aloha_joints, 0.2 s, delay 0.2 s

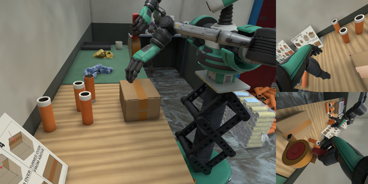R joints 92 51 -53 117 86 -83 -47, 475 -115 417, 69 -16 -71, -5 96 -27, 16, tips 15 33 124, 21 64 125, 4 64 124, -12 57 119, -28 60 109. L joints 123 60 -106 117 71 -80 74, 501 223 303, 0 0 -100, -96 -28 0, 88, tips 15 5 124, 21 -98 126, 4 -98 125, -13 -99 122, -28 -99 105. Torso joints 286. Base. Camera 638 908 599, -16 -87 -47, -99 17 4
[2.153, 1.053, -1.855, 2.050, 1.234, -1.404, 1.299, 0.92, 0.015, 0.005, 0.124, 0.021, -0.098, 0.126, 0.004, -0.098, 0.125, -0.013, -0.099, 0.122, -0.028, -0.099, 0.105, 1.606, 0.882, -0.924, 2.046, 1.499, -1.441, -0.814, 0.17, 0.015, 0.033, 0.124, 0.021, 0.064, 0.125, 0.004, 0.064, 0.124, -0.012, 0.057, 0.119, -0.028, 0.060, 0.109, 0.286, 0.000, 0.000, 0.000]

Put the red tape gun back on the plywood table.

[2.154, 1.053, -1.855, 2.052, 1.234, -1.404, 1.299, 0.92, 0.015, 0.005, 0.124, 0.021, -0.097, 0.126, 0.004, -0.099, 0.125, -0.012, -0.099, 0.122, -0.027, -0.098, 0.106, 1.628, 0.881, -0.919, 1.980, 1.467, -1.513, -0.404, 0.01, 0.010, 0.070, 0.104, 0.021, 0.043, 0.116, 0.004, 0.053, 0.121, -0.011, 0.053, 0.118, -0.028, 0.061, 0.109, 0.286, 0.000, 0.000, 0.000]
